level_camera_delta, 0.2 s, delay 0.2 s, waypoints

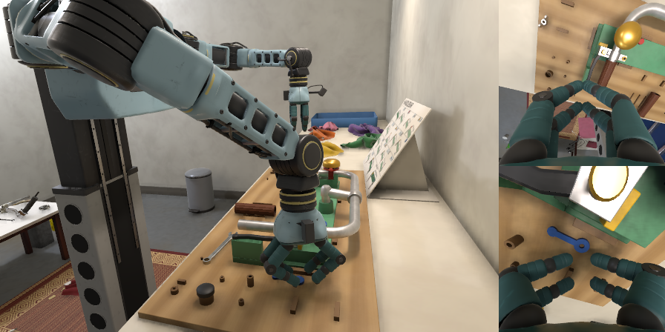R 71 338 455, 2 99 -14, 99 1 16, 20, tips 19 -18 109, 19 18 109, -19 18 109, -19 -18 109. L 158 159 1042, 0 100 0, -5 0 -100, 0, tips 19 8 131, 19 -5 130, -19 -6 130, -19 7 130. Base. Camera 364, -2 26 96, 100 6 0

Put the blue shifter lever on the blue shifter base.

R498518504500500500499t500501499i500500500m500500500r500500500 L500500500500500500501t500497499i500503499m500504499r500496498 B500500500
